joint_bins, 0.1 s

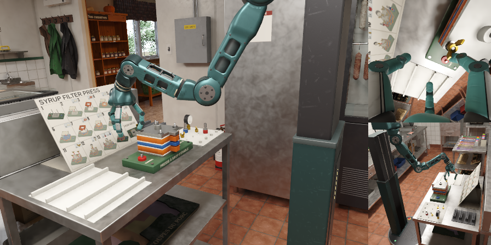R joints -27 22 95 -19 -82 -153, 516 182 134, 0 -1 -100, -100 6 0, 89, tips 0 -53 152, 46 26 152, -46 26 152. Torso joints 831. Base. Camera -231 902 435, 53 -80 -27, -84 -54 -4

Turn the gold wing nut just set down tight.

128 130 124 128 130 128 155 128 128 128 128 128 128 128 128 128 128 128 128 128
